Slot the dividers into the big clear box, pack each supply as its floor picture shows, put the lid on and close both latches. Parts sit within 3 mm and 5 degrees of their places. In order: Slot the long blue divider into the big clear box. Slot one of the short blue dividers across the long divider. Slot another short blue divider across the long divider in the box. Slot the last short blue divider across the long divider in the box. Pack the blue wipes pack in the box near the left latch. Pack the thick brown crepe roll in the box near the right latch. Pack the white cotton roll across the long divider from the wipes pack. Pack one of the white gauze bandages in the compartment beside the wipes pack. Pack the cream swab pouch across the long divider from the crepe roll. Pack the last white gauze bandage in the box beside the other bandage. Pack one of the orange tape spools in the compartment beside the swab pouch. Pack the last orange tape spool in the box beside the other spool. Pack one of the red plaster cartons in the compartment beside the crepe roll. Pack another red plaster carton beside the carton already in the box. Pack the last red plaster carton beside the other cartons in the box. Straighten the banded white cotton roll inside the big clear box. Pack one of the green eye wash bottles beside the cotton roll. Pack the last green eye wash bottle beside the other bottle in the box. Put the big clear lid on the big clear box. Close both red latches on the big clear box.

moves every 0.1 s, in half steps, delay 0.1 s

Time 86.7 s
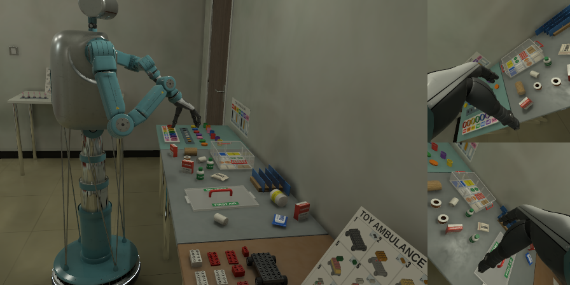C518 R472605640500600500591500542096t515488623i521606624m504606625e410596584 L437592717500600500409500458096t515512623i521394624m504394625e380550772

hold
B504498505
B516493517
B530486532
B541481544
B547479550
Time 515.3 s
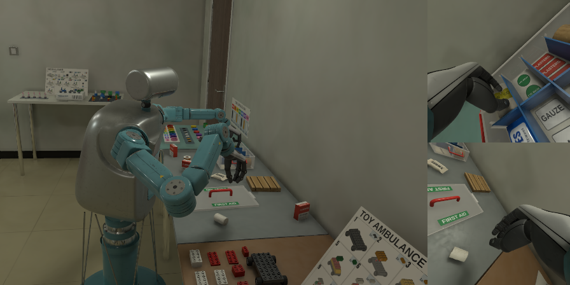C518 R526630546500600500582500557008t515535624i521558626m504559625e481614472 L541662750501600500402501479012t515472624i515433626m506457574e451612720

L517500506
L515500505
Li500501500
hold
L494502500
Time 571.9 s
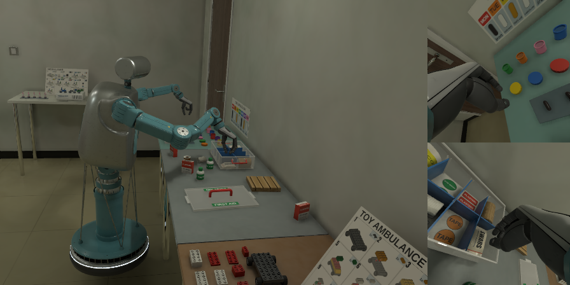C518 R529654696499598481600499495007t515536625i521558625m504559625e466623646 L456650898500600500409500459012t515472624i515434626m506457574e376610847

hold
R498526499e497506495
R496552499
R496562499
R498558499
R500546500
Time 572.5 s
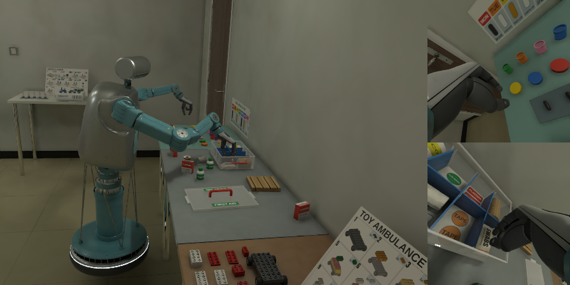C518 R528665696499598481600500495007t515536625i521558625m504559625e464628645 L456650898500600500409500459012t515472624i515434626m506457574e376610847

R500532500
R500516500
R499504502500502500500
R497500508500510500500
R496500513500518500500i500501501
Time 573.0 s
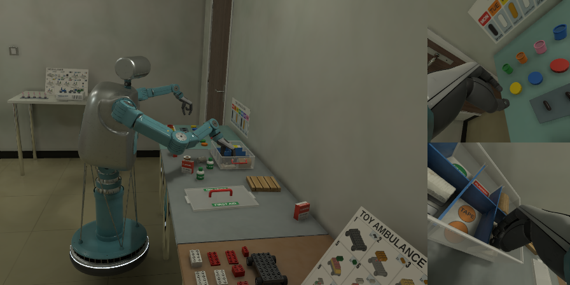C518 R528670696499598481600500493007t515536625i521558625m504559625e464630646 L456650898500600500409500459012t515472624i515434626m506457574e376610847

R497500509500514500500
R499496504500506500500i501501501
R500482500i501500500
R500464500
R500436500
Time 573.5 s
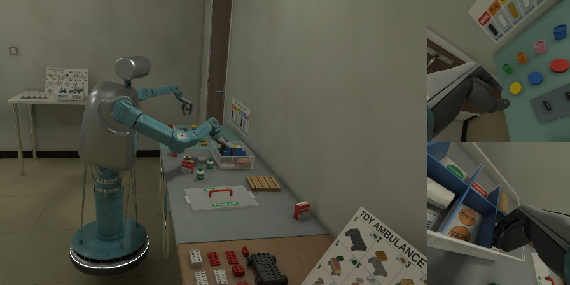C518 R528666698498598481599500485008t515536625i522559626m504559625e465628649 L456650898500600500409500459012t515472624i515434626m506457574e376610847

R500420500e517458499
R500426500i499500500
R500446500
R500472500
R500490500
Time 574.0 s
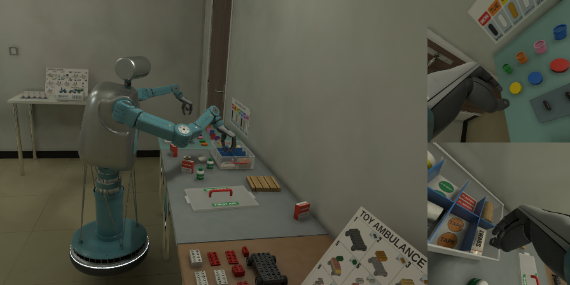C518 R528650698498598481599500486008t515536625i521559626m504559625e468621649 L456650898500600500409500459012t515472624i515434626m506457574e376610847

hold
hold
R502518501500490500500
R503538499500482500500
R503554499499486502500
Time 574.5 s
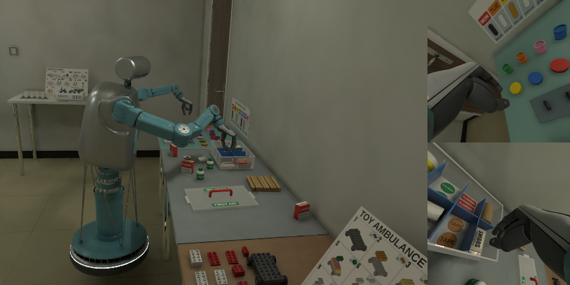C518 R528654698499598481600500492008t515536625i521559626m504559625e467623648 L456650898500600500409500459012t515472624i515434626m506457574e376610847

R500562500500494500500
R500560500
R501554498
R500540500
R499528502
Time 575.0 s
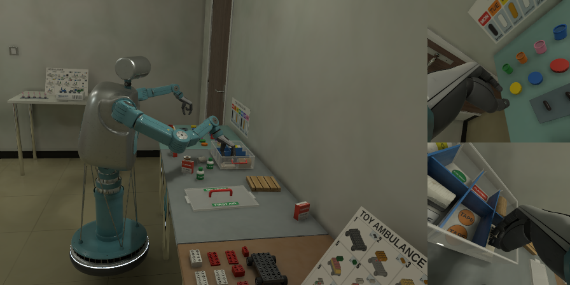C518 R528668698499598481600500494008t515536625i521559626m504559625e464629647 L456650898500600500409500459012t515472624i515434626m506457574e376610847

R500514500
hold
R499500496500502500500
R499500491500504500500i501500500
hold
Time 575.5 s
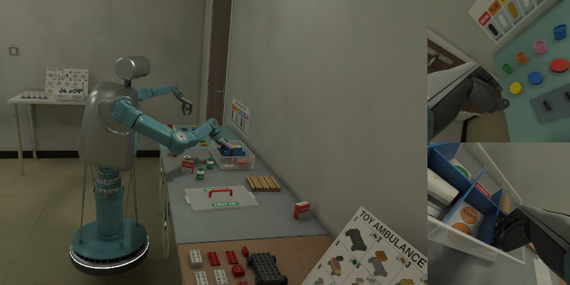C518 R528669697499598481600500493008t515536625i521558626m504559625e464630646 L456650898500600500409500459012t515472624i515434626m506457574e376610847

R499498497
R500484500
R500462500
R500436500e513466500
R500420500e516458501
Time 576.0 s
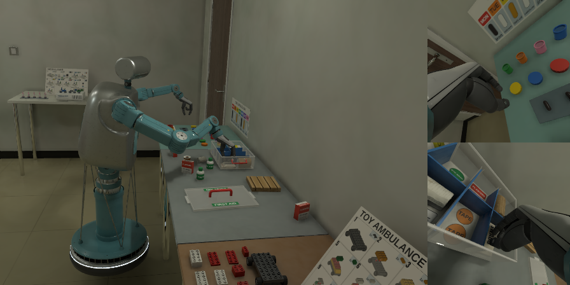C518 R528662697499598481600500493008t515536625i522558626m504559625e465627646 L456650898500600500409500459012t515472624i515434626m506457574e376610847

R500426500
R500446500
R502470501
hold
R500500500
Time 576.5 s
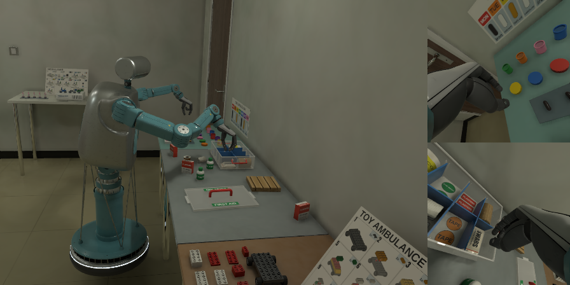C518 R528650697499598481600500493008t515536625i522558626m504559625e467621647 L456650898500600500409500459012t515472624i515434626m506457574e376610847

hold
R500502500502500501500
R504506506511500499500
R508512509522498499500
R508518507526496498500
R505524504523498499500
R504538501515498499500
